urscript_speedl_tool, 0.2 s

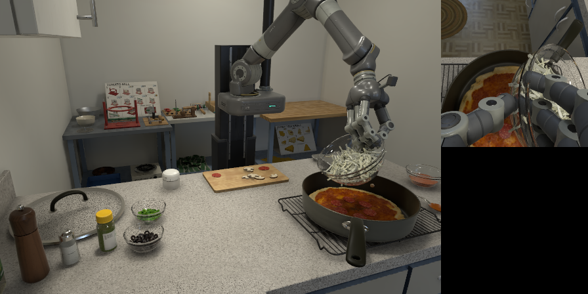R 429 260 808, 0 80 -59, -97 -14 -20, 0, tips 0 -11 174, 30 19 178, 0 10 179, -30 11 179. Base. Camera 1415, 0 33 94, 100 0 0

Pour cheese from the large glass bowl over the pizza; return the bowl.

speedl(in_tool([0.004, -0.168, -0.096, 0.82, -0.02, 0.32]), a=5)
rq_move(255)
set_thumb([0.000, 0.000, 0.000])
set_index([0.000, 0.000, 0.000])
set_middle([0.000, 0.000, 0.000])
set_ring([0.000, 0.000, 0.000])
set_base([0.000, 0.000, 0.00])
